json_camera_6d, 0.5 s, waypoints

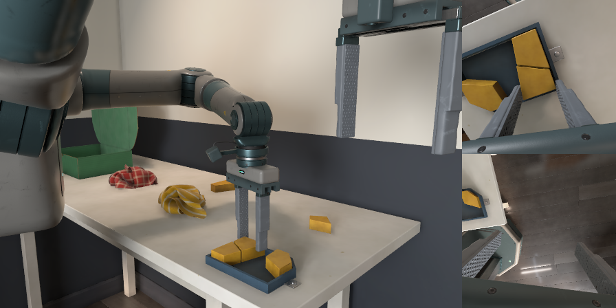R 185 -23 450, 0 98 18, 46 16 -88, 128. L 45 183 823, 1 98 18, -54 -15 83, 58. Base. Camera 1164, -1 -98 -18
{"right": {"position": [0.185, -0.023, 0.450], "rotation": [0.890, -0.087, 0.447, 0.456, 0.160, -0.876], "gripper": 0.128}, "left": {"position": [0.045, 0.183, 0.823], "rotation": [-0.844, 0.108, -0.525, -0.536, -0.145, 0.832], "gripper": 0.058}, "base": [0.000, 0.000, 0.000]}

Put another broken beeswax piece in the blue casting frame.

{"right": {"position": [0.186, -0.023, 0.450], "rotation": [0.890, -0.088, 0.447, 0.456, 0.159, -0.876], "gripper": 0.128}, "left": {"position": [0.044, 0.183, 0.824], "rotation": [-0.845, 0.101, -0.526, -0.535, -0.147, 0.832], "gripper": 0.073}, "base": [0.000, 0.000, 0.000]}
